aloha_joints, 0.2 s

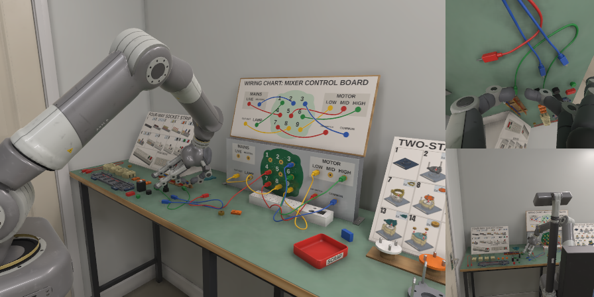R joints 18 43 43 89 -20 61 -163, 645 227 50, -4 42 -91, -95 26 16, 16, tips 0 -21 158, 30 125 157, 0 19 160, -30 123 159. Torso joints 669. Base. Camera 47 -651 416, 65 73 -22, 75 -66 -1
[0.321, 0.759, 0.743, 1.551, -0.354, 1.059, -2.838, 0.11, 0.000, -0.021, 0.158, 0.030, 0.125, 0.157, 0.000, 0.019, 0.160, -0.030, 0.123, 0.159, 0.669, 0.000, 0.000, 0.000]

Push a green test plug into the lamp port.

[0.439, 0.830, 0.881, 1.596, -0.341, 0.955, -2.850, 0.11, 0.000, -0.021, 0.158, 0.030, 0.124, 0.157, 0.000, 0.018, 0.160, -0.030, 0.126, 0.156, 0.669, 0.000, 0.000, 0.000]
